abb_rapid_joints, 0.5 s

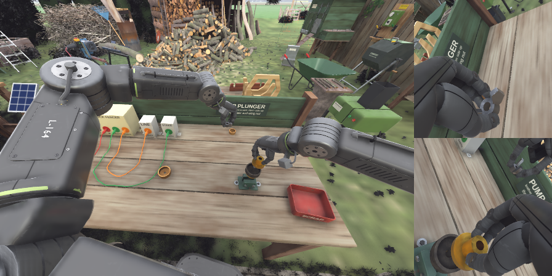R joints 86 51 -85 124 70 -60 31, 461 -84 184, 0 0 -100, 69 72 0, 16, tips 13 22 104, 21 50 105, 5 52 105, -9 35 47, -18 35 43. L joints 110 31 -113 92 93 -43 23, 590 52 212, 0 0 -100, -77 64 0, 14, tips 13 -24 104, 20 -51 105, 5 -50 105, -9 -36 47, -18 -35 43. Torso joints 720. Base. Camera 134 21 573, 69 18 -70, 25 -97 0
T_ROB_R: MoveAbsJ [86.1,51.3,-85.1,124.2,70.4,-60.3,31.2], vmax, fine, tool0;
T_ROB_R: g_MoveTo 16.4;
T_ROB_R: Set_thumb [12.7,22.1,104.2];
T_ROB_R: Set_index [20.6,50.5,105.1];
T_ROB_R: Set_middle [4.8,51.6,105.2];
T_ROB_R: Set_ring [-8.8,35.2,47.4];
T_ROB_R: Set_little [-18.2,34.8,43.0];
T_ROB_L: MoveAbsJ [109.8,30.8,-112.6,91.6,92.8,-42.6,23.0], vmax, fine, tool0;
T_ROB_L: g_MoveTo 14.0;
T_ROB_L: Set_thumb [12.6,-24.1,104.3];
T_ROB_L: Set_index [20.0,-50.9,105.5];
T_ROB_L: Set_middle [5.1,-50.5,105.4];
T_ROB_L: Set_ring [-8.6,-36.4,47.0];
T_ROB_L: Set_little [-18.1,-35.4,42.6];
Set_torso [719.7];
Set_base [0.0,0.0,0.0];

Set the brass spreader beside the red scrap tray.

T_ROB_R: MoveAbsJ [76.6,64.8,-87.9,126.5,66.3,-49.4,21.3], vmax, fine, tool0;
T_ROB_R: g_MoveTo 1.4;
T_ROB_R: Set_thumb [13.7,34.0,101.3];
T_ROB_R: Set_index [19.2,44.5,103.1];
T_ROB_R: Set_middle [4.7,46.3,102.9];
T_ROB_R: Set_ring [-9.0,35.4,47.2];
T_ROB_R: Set_little [-17.9,34.8,42.9];
T_ROB_L: MoveAbsJ [109.8,30.8,-112.6,91.6,92.9,-42.6,22.9], vmax, fine, tool0;
T_ROB_L: g_MoveTo 0.0;
T_ROB_L: Set_thumb [13.6,-33.8,101.8];
T_ROB_L: Set_index [19.0,-45.4,103.7];
T_ROB_L: Set_middle [5.1,-46.4,103.8];
T_ROB_L: Set_ring [-8.8,-36.6,46.8];
T_ROB_L: Set_little [-17.7,-35.4,42.5];
